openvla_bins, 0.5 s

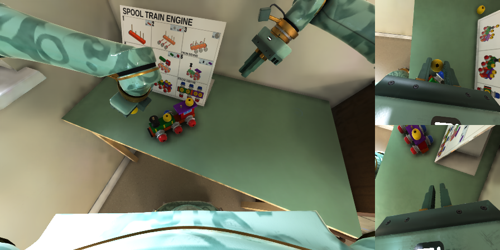R 203 -191 446, -50 52 69, -19 -84 50, 13. L -185 -58 413, -44 22 87, 48 -76 44, 29. Base. Camera 447, 0 -51 -86

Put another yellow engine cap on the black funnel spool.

128 128 128 128 128 128 30 192 147 108 128 128 128 0 128 128 128
